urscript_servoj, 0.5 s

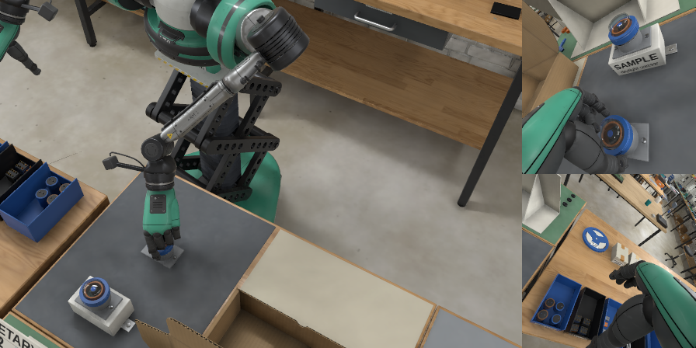R joints 117 11 -67 73 -113 102 -124, 560 15 1218, 0 0 -100, 100 0 0, 96, tips 15 -12 123, 21 106 124, 4 106 125, -13 107 122, -28 104 102. L joints -24 137 13 112 73 -51 102, 533 353 930, 1 1 -100, -77 -64 -1, 42, tips 15 -8 124, 15 -85 125, 6 -43 74, -10 -40 66, -21 -39 59. Torso joints 223. Base. Camera 913 952 2017, -48 -39 -78, -63 78 0
servoj([2.0486, 0.1964, -1.1735, 1.2713, -1.9741, 1.7794, -2.1723]) # right
rq_move(0) # right
set_thumb([0.015, -0.012, 0.123]) # right
set_index([0.021, 0.106, 0.124]) # right
set_middle([0.004, 0.106, 0.125]) # right
set_ring([-0.013, 0.107, 0.122]) # right
set_little([-0.028, 0.104, 0.102]) # right
servoj([-0.4222, 2.3954, 0.2323, 1.9575, 1.2806, -0.8844, 1.7764]) # left
rq_move(144) # left
set_thumb([0.015, -0.008, 0.124]) # left
set_index([0.015, -0.085, 0.125]) # left
set_middle([0.006, -0.043, 0.074]) # left
set_ring([-0.010, -0.040, 0.066]) # left
set_little([-0.021, -0.039, 0.059]) # left
set_torso([0.223])
set_base([0.000, 0.000, 0.0000])

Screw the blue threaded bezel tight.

servoj([2.0466, 0.1979, -1.1738, 1.2743, -1.9742, 1.7793, -2.1710]) # right
servoj([-0.8040, 2.4500, 0.6551, 1.6430, 1.5501, -1.5561, 2.4809]) # left
set_middle([0.006, -0.043, 0.073]) # left
set_base([0.000, 0.000, -0.0002])
